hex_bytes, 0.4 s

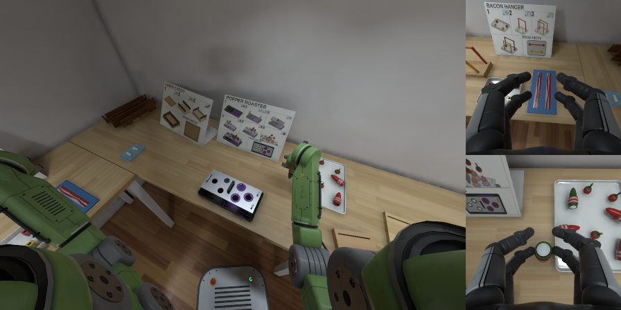R 298 603 450, 23 84 50, 92 -1 -40, 28, tips 19 -22 147, 18 22 146, -18 22 146, -18 -23 146. L -699 425 268, -76 58 31, 38 0 93, 40, tips 18 28 147, 18 -28 147, -18 -28 147, -18 28 147. Base. Camera 739, 0 76 65, 100 0 0

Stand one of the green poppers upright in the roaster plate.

64138D63B9657825F1C7580080080080080080080080080080080D80F8007FD804800800800AEE800800800800800800800800800800800800800800800
